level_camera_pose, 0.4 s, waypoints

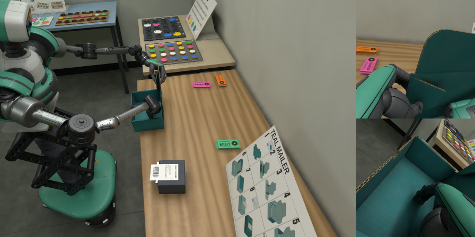R -166 889 912, 1 100 1, -13 -1 99, 69, tips 15 5 124, 23 89 125, 6 89 125, -10 40 66, -21 39 60. L -124 748 1049, 13 65 -75, -99 0 -17, 8, tips 12 -33 123, 24 -56 125, 6 -56 124, -10 -42 57, -22 -42 52. Base. Camera 1706, -2 70 71, 100 3 0
R458722478501600501487499599069t500500500i500500500m500500500r500500500l500500500 L469687512513565425401500483008t500500500i500500500m500500500r500500500l500500500 B500500500

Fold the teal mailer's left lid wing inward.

R458725478500600498487502599076t500499501i500499500m500510502 L469687513513565425401500483020t501507500i500492500m500491500r500500501l501501501
